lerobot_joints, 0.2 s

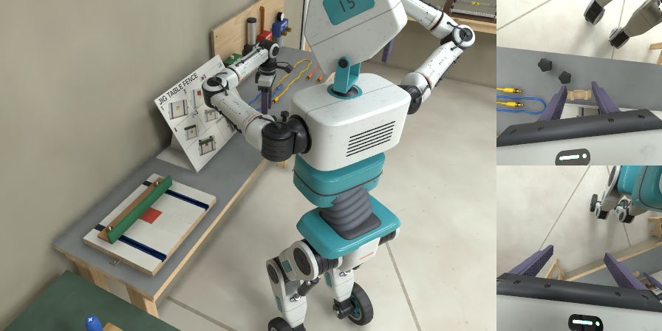R joints 156 67 -115 111 126 -115 46, 310 -340 292, -1 0 -100, 0 100 0, 128. L joints 93 12 -82 81 92 -99 117, 478 16 98, -1 1 -100, -74 67 1, 62. Torso joints 329. Base. Camera -721 755 965, 68 -37 -63, -48 -88 0
{"right_j1.pos": 155.7, "right_j2.pos": 67.4, "right_j3.pos": -115.4, "right_j4.pos": 110.7, "right_j5.pos": 126.4, "right_j6.pos": -115.2, "right_j7.pos": 45.9, "right_grip.pos": 100, "left_j1.pos": 92.8, "left_j2.pos": 11.7, "left_j3.pos": -82.2, "left_j4.pos": 80.7, "left_j5.pos": 91.8, "left_j6.pos": -99.3, "left_j7.pos": 117.2, "left_grip.pos": 48, "t1.pos": 328.9, "forward.pos": 0.0, "left.pos": 0.0, "turn_left.pos": 0.0}

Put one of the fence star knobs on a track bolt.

{"right_j1.pos": 155.7, "right_j2.pos": 67.3, "right_j3.pos": -115.4, "right_j4.pos": 110.6, "right_j5.pos": 126.5, "right_j6.pos": -115.1, "right_j7.pos": 46.0, "right_grip.pos": 100, "left_j1.pos": 92.7, "left_j2.pos": 4.3, "left_j3.pos": -83.2, "left_j4.pos": 71.5, "left_j5.pos": 90.5, "left_j6.pos": -97.6, "left_j7.pos": 115.4, "left_grip.pos": 48, "t1.pos": 329.1, "forward.pos": 0.1, "left.pos": 0.0, "turn_left.pos": 0.0}
